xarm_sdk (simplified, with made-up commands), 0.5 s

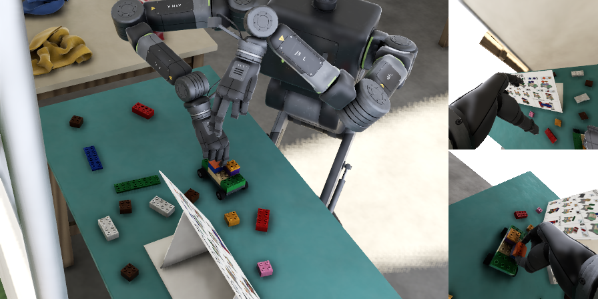R 344 -134 87, -4 5 -100, 52 85 2, 13, tips 14 28 124, 16 67 125, 6 45 62, -11 43 56, -22 41 51. L 499 -60 398, 0 0 -100, -100 0 0, 96, tips 15 12 123, 23 -106 124, 6 -106 125, -10 -40 68, -21 -38 65. Base. Camera 1529 339 1341, -68 -26 -69, -43 90 8
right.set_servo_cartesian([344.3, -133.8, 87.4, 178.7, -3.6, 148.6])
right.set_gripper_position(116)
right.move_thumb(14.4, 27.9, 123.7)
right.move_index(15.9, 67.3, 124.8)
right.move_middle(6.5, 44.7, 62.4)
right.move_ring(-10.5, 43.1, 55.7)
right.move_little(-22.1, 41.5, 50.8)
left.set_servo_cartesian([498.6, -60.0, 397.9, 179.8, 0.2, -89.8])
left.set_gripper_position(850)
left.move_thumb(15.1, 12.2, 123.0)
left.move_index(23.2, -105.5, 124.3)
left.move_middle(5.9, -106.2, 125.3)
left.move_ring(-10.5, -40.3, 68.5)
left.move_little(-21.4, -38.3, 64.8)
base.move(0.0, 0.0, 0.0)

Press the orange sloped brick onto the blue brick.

right.set_servo_cartesian([343.6, -133.9, 87.6, 179.6, -4.1, 148.5])
right.set_gripper_position(121)
right.move_thumb(14.3, 26.6, 123.7)
right.move_index(15.5, 68.4, 124.9)
right.move_middle(6.5, 44.7, 62.3)
right.move_ring(-10.7, 43.5, 55.5)
right.move_little(-21.7, 41.5, 50.8)
left.set_servo_cartesian([499.7, -60.3, 397.4, 179.7, 0.2, -89.9])
left.move_thumb(15.1, 12.0, 123.1)
left.move_index(23.1, -105.7, 124.2)
left.move_middle(6.0, -106.2, 125.3)
left.move_ring(-10.5, -40.2, 66.7)
left.move_little(-21.5, -39.6, 59.5)
